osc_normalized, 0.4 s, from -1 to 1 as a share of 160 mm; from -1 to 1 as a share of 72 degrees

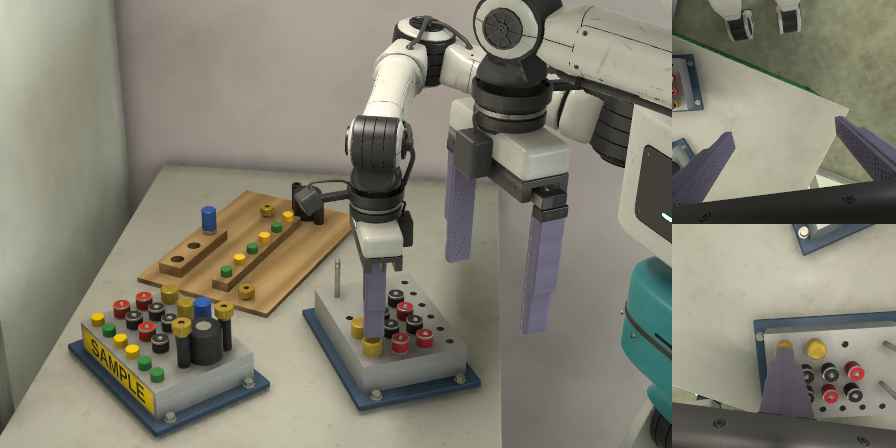R 407 -255 97, -1 0 -100, -29 -96 0, 0. L 437 57 344, 0 0 -100, 0 100 0, 128. Base. Camera 946 826 894, -36 -80 -47, -91 40 1

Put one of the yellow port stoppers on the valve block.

[0.024, -0.110, 0.115, 0.000, 0.000, 0.000, 1.00, 0.000, 0.000, 0.000, 0.000, 0.000, 0.000, -1.00, 0.000, 0.000, 0.000]
